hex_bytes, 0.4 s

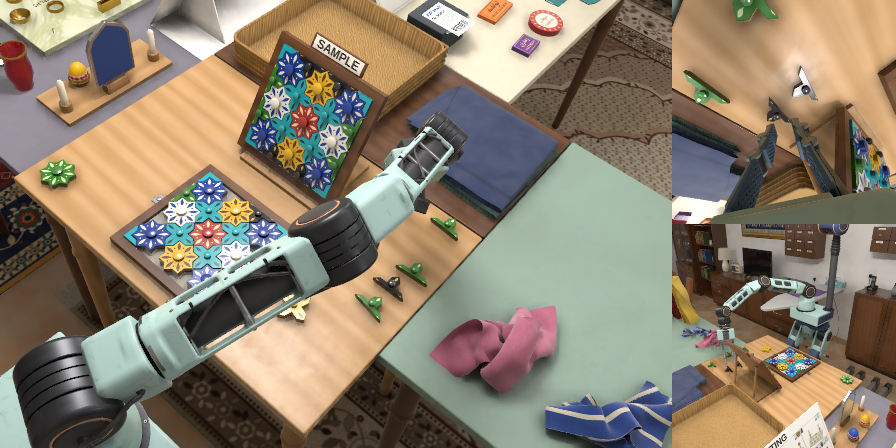R 213 1071 890, -13 93 34, -94 -1 -33, 28. Base. Camera 1142, 8 80 60, 100 -9 0

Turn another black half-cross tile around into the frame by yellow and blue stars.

7DA7978337F57E67DCCC8800800800
